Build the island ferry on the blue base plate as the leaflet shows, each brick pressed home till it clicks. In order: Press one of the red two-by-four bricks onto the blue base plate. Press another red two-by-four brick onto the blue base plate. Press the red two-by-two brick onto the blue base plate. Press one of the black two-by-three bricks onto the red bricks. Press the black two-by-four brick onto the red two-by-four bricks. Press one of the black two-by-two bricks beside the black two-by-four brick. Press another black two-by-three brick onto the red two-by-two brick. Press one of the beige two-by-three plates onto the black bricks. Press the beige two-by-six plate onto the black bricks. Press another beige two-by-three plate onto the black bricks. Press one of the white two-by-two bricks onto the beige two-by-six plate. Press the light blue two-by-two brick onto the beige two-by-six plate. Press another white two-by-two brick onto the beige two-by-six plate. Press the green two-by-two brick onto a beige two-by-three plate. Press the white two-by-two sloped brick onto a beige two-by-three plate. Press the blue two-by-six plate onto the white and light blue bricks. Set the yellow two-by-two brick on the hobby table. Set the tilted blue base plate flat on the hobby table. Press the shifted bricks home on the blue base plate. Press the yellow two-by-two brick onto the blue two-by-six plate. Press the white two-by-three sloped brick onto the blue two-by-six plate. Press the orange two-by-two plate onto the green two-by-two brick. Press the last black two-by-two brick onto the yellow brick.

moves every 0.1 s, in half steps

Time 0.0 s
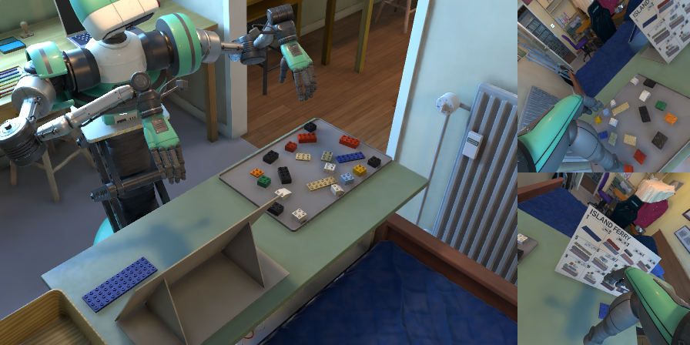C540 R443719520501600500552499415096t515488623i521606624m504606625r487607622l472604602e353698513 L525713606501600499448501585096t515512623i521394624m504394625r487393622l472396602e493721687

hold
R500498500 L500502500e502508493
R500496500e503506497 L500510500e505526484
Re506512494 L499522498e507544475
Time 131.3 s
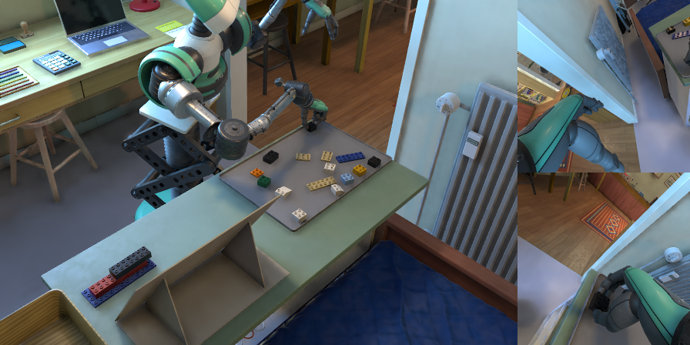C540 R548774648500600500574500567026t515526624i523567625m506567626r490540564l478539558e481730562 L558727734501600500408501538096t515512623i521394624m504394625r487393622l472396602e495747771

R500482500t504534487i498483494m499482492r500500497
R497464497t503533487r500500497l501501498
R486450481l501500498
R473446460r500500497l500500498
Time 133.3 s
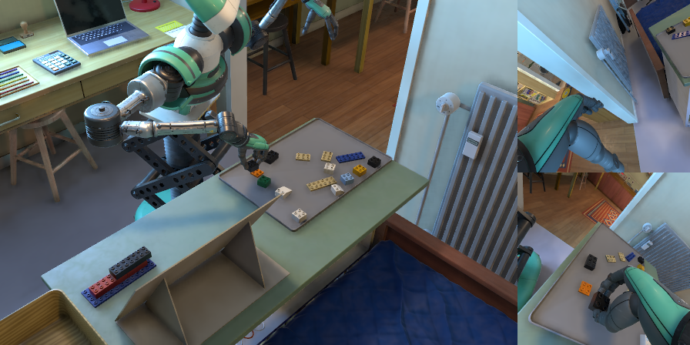C540 R493759569500600500576500565025t515526624i523567625m507567625r490542556l478541551e396706544 L558727734501600500408501538096t515512623i521394624m504394625r487393622l472396602e495747771

R438496414500520500500
R439498416500530500500
R438498421501536502500
R439498424499536502500
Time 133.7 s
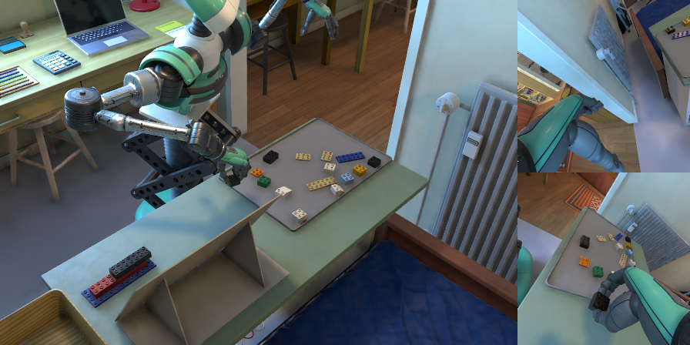C540 R480758552501600500589499546025t515526624i523567625m507567625r490542556l478541551e380701555 L558727734501600500408501538096t515512623i521394624m504394625r487393622l472396602e495747771

R440500426498536501500
R440500426498538501500
R438498427501538502500
R439498429501538502500e471496540
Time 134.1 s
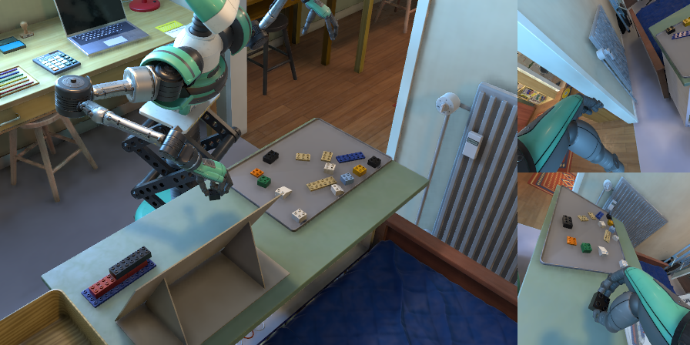C540 R466758536500600500598500520025t515526624i523567625m507567625r490542556l478541551e371697566 L558727734501600500408501538096t515512623i521394624m504394625r487393622l472396602e495747771

R438498427498538501500
R437500429498538501500
R437498429500538500500
R437500429500536500500
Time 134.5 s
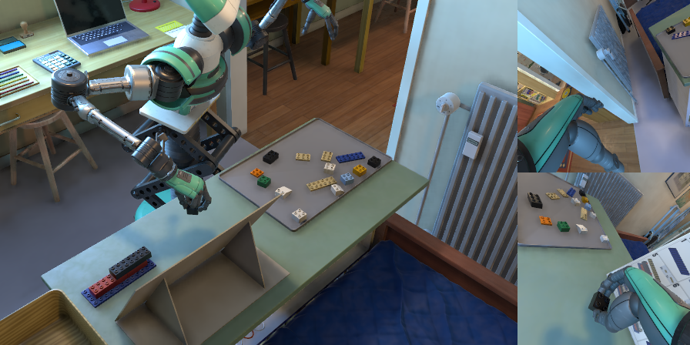C540 R453758520501600500600499491025t515526624i523567625m507567625r490542556l478541551e367696573 L558727734501600500408501538096t515512623i521394624m504394625r487393622l472396602e495747771

R437500429498536501500
R437500429499538502500
R435498430499538502500
R437498429498538501500
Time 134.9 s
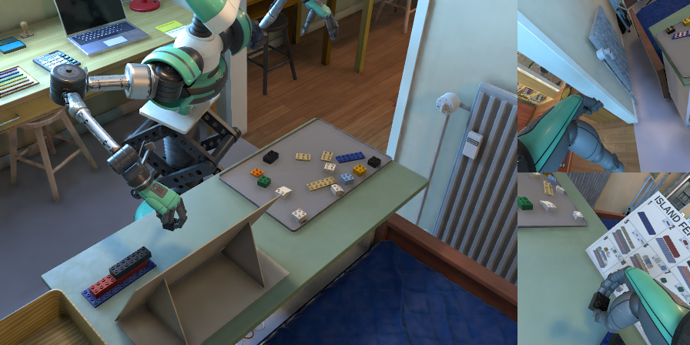C540 R439758505500600500593500464025t515526624i523567625m507567625r490542556l478541551e365695576 L558727734501600500408501538096t515512623i521394624m504394625r487393622l472396602e495747771

R437500429498538501500
R436500428500536500500
R434500428500536500500
R434500426498536501500
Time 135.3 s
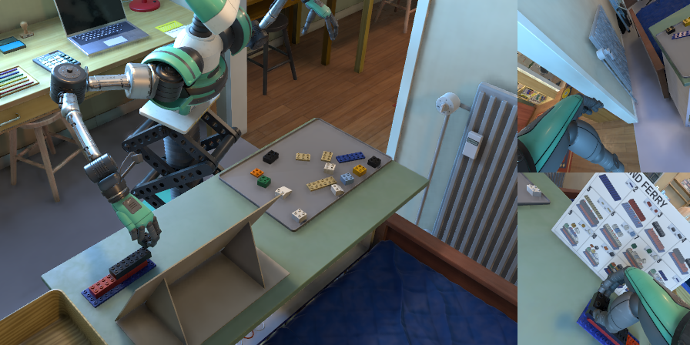C540 R425758489501600500580500440025t515526624i523567625m507567625r490542556l478541551e366694575 L558727734501600500408501538096t515512623i521394624m504394625r487393622l472396602e495747771

R430500423499528502500
R430500421499518502500
R435506426498510501500
R442512434
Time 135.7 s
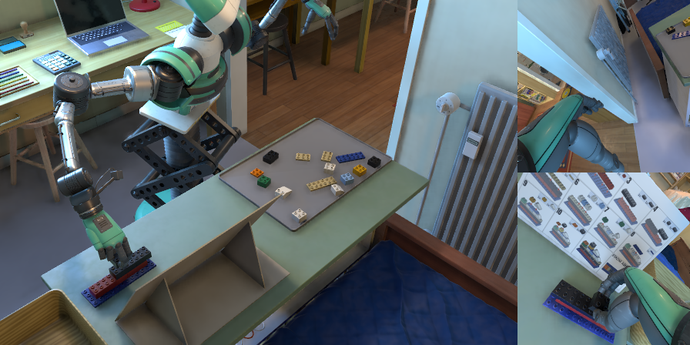C540 R410759473500600500572500430025t515526624i523567625m507567625r490542556l478541551e369697569 L558727734501600500408501538096t515512623i521394624m504394625r487393622l472396602e495747771

R455518449
R469524466
R484526482
R494524495
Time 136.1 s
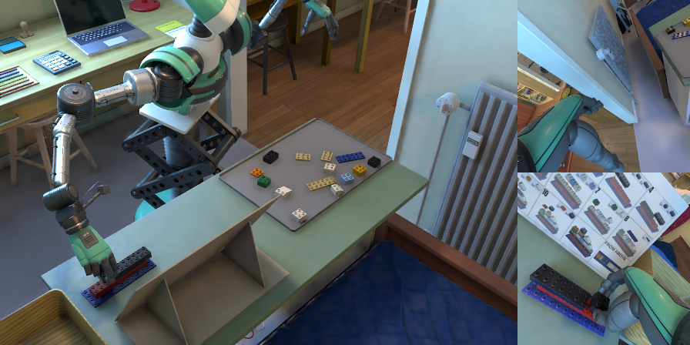C540 R404764467500600500572500430025t515526624i523567625m507567625r490542556l478541551e372703563 L558727734501600500408501538096t515512623i521394624m504394625r487393622l472396602e495747771

hold
R500504500
hold
hold
R502504506500498500500
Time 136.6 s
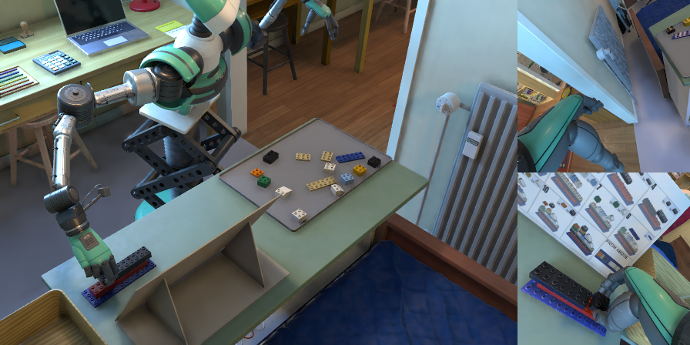C540 R404765467500600499572500430025t515526624i523567625m507567625r490542556l478541551e372704563 L558727734501600500408501538096t515512623i521394624m504394625r487393622l472396602e495747771

R503510510
R502512508
R499508504
R501506502
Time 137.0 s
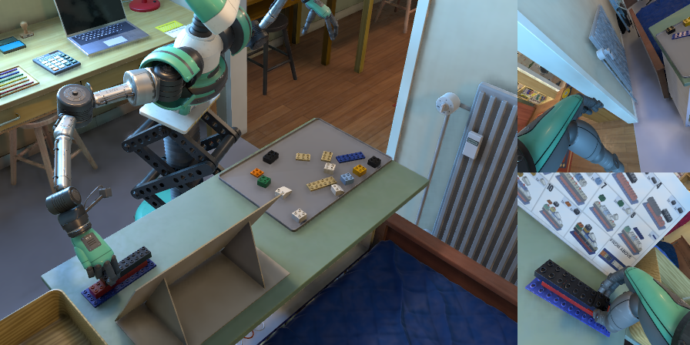C540 R404768468500600499572500431025t515526624i523567625m507567625r490542556l478541551e372704564 L558727734501600500408501538096t515512623i521394624m504394625r487393622l472396602e495747771

R500506500
hold
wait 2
R500504500t506540482i498480493m498479491
R500508500t506542480i498479492m498478490r500501500
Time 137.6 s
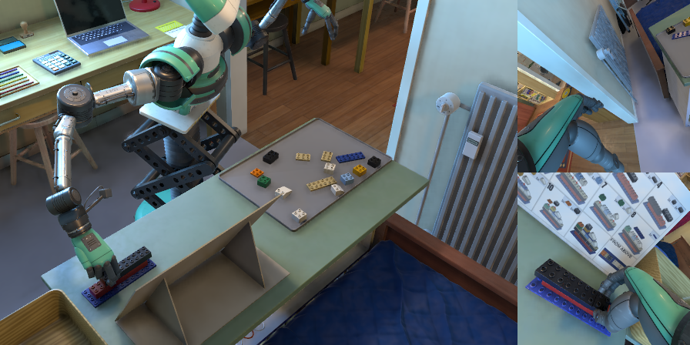C540 R405768468500600499572499431025t515526624i524567625m506567625r490542556l478541551e372704564 L558728734501600500408501538096t515512623i521394624m504394625r487393622l472396602e495747771

R501512502
R499516502
R498520501
R498522501
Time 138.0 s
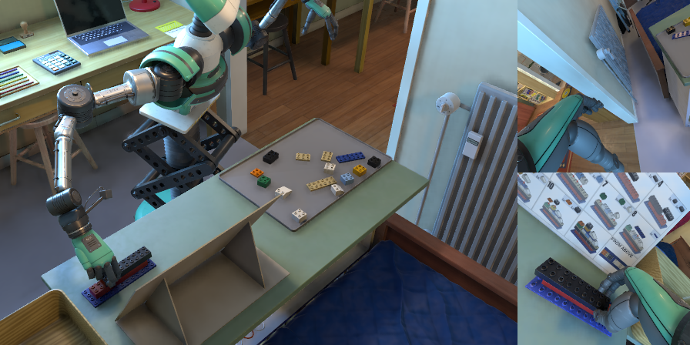C540 R405769468501600499572499431025t515527624i524566625m505566625r490543556l478541551e372705564 L558728735501600500408501538096t515512623i521394624m504394625r487393622l472396602e495747771

R499522502
R499526502
R499504496500500500500
R499502498502500501500
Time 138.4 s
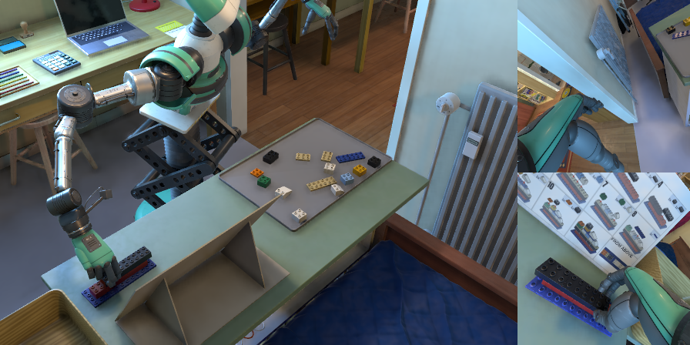C540 R405769468501600498572498431025t515526624i525566625m505566625r490543556l478541551e371705564 L558728734501600500408501538096t515512623i521394624m504394625r487393622l472396602e495747771

hold
hold
hold
hold
R501502502502498499500t504539483i497481493m500480491
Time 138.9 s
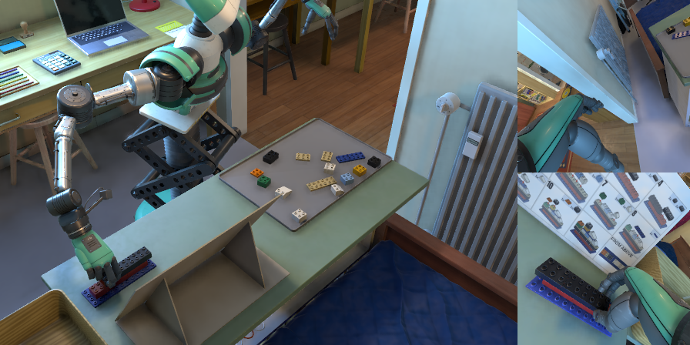C540 R405769468501600499572499431025t515526624i525566625m505566625r490543556l478541551e372705564 L558727734501600500408501538096t515512623i521394624m504394625r487393622l472396602e495747771

R501500502t502519495i498491498m500491497
Rt500499500i500501500m500500501
Rm500501500
R498498501t500499500i501502500m500502500
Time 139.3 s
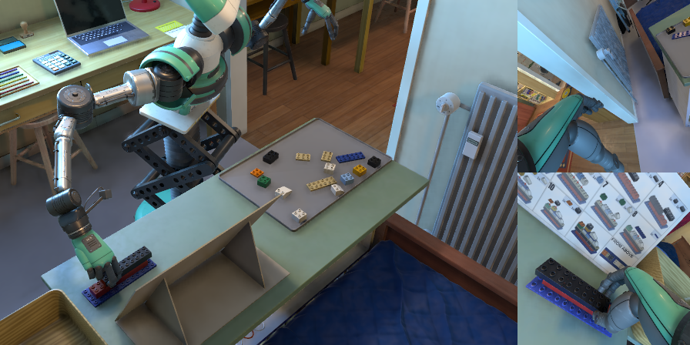C540 R405769468501600500573499431029t515524625i525568625m505568626r490543556l478541551e372705564 L558727734501600500408501538096t515512623i521394624m504394625r487393622l472396602e495747771

R500496500t500499500i500502500m500502500
R501482502t500497500i500504500m500504500
R508468506t500493499i499507500m500507499r500498503l500499501
R529464527500498500500t500495499m501505499r500499503l500498505
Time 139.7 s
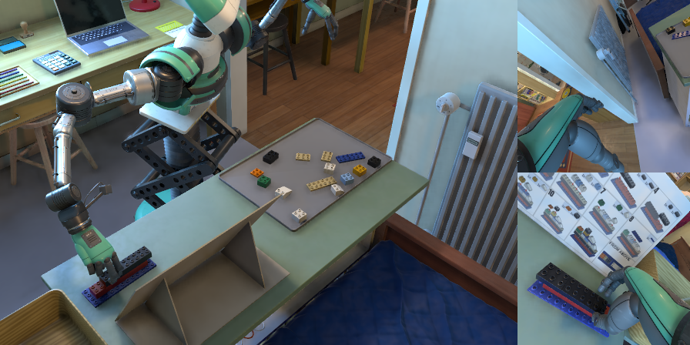C540 R406764469501600499573499431039t515519624i524574625m505573625r490542557l478541552e371703565 L558727734501600500408501538096t515512623i521394624m504394625r487393622l472396602e495747771

R551472549500494500500t500497500i499502500m501503500r500498506l500499504
R565482562500484500500l500499503
R568490565500472500500t501501500i500499500l501500502
R559496557502466499500r500500502
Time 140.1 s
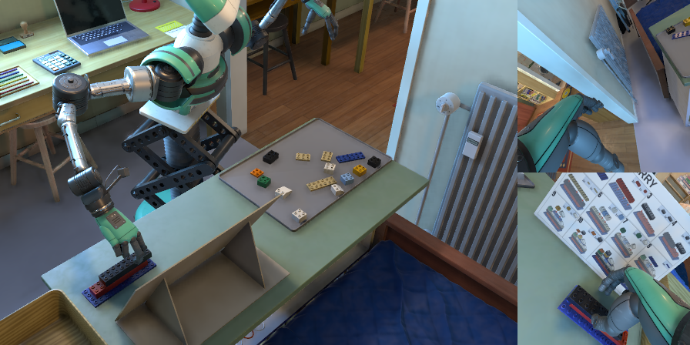C540 R419761483500600499582499443041t515518624i524574625m506575625r490541562l478540556e368699571 L558727734501600500408501538096t515512623i521394624m504394625r487393622l472396602e495747771

R550498547502462499500r500500502l500500502
R543498539502462499500r500500502l500500502
R538500536502462499500r500500502
R538500536501462498500l500500502
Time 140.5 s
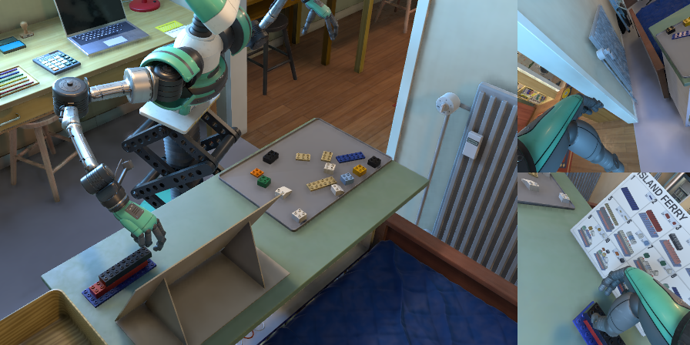C540 R429761491500600500595500468041t515519624i524574625m506575625r490541565l478540558e367702570 L558727734501600500408501538096t515512623i521394624m504394625r487393622l472396602e495747771

R536500537502462499500r500499501
R534500538500462500500
R534500538500462500500
R535500539502462499500l501500500
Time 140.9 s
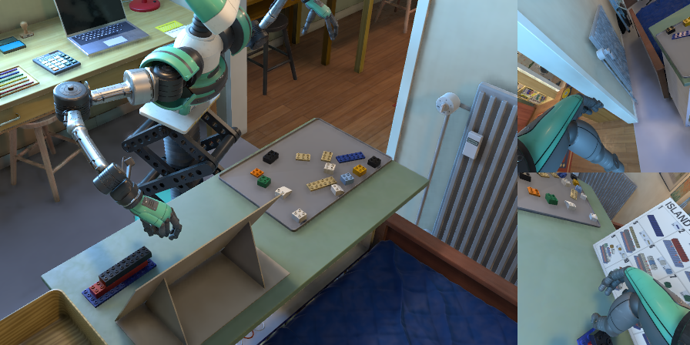C540 R436761499500600499600500496041t515519624i524574625m506575625r490540566l478540559e369704568 L558727734501600500408501538096t515512623i521394624m504394625r487393622l472396602e495747771

R535498539502462499500
R535500539502462499500
R535500539500462500500
R533500540500462500500
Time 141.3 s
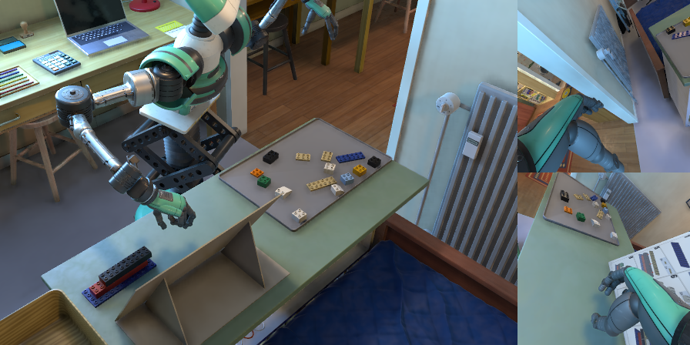C540 R444761508500600499597500525041t515519624i524574625m506575625r490540566l479540559e371705565 L558727734501600500408501538096t515512623i521394624m504394625r487393622l472396602e495747771

R533500540502462499500
R531500541502464499500
R531500541500464500500
R531500541500462500500
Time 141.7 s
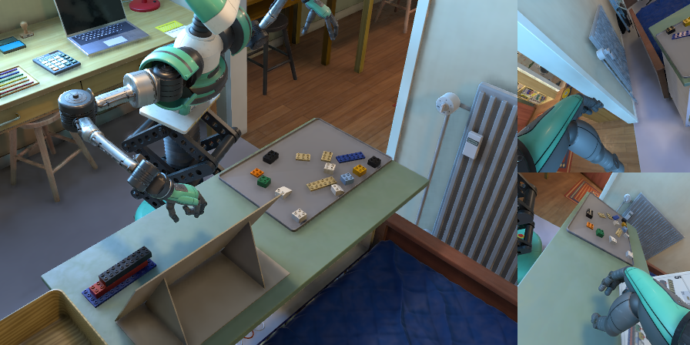C540 R451761517500600500586500551041t515519624i524574625m506575625r490540566l479540559e374706561 L558727734501600500408501538096t515512623i521394624m504394625r487393622l472396602e495747771

R531500541500462500500
R531502541502462499500
R530502543502462499500
R530502543500462500500
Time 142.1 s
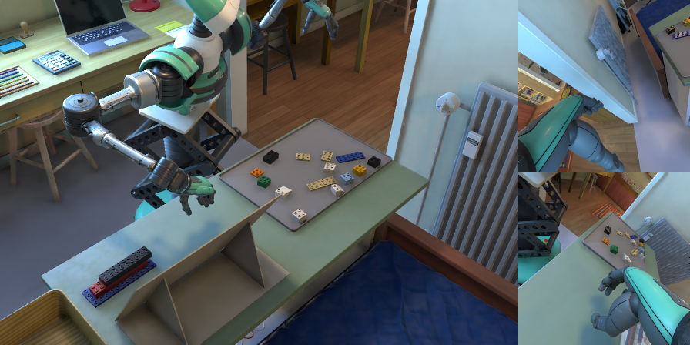C540 R457761526500600500568500573041t515519624i524574625m506575625r490540566l479540559e378707557 L558727734501600500408501538096t515512623i521394624m504394625r487393622l472396602e495747771

R530500543500462500500
R530500543500464500500
R530500543502464499500
R529502541502462499500
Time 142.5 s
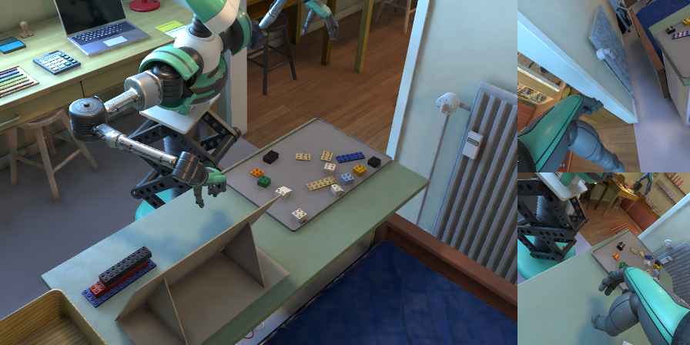C540 R464762535501600500545500589041t515519624i524574625m506575625r490540566l479540559e383707552 L558727734501600500408501538096t515512623i521394624m504394625r487393622l472396602e495747771

R529502541500462500500
R528500544500462500500
R528500544500462500500
R530502543500462500500
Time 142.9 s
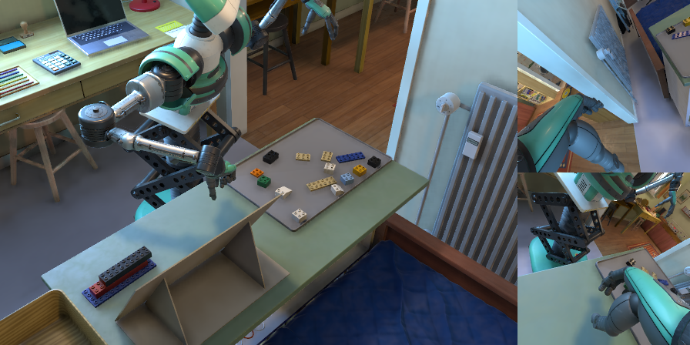C540 R470762545500600500518500598041t515519624i524574625m506575625r490540566l479540559e391708547 L558727734501600500408501538096t515512623i521394624m504394625r487393622l472396602e495747771

R530502543500464500500
R530500543502464499500
R530500543502462499500
R529500541500462500500
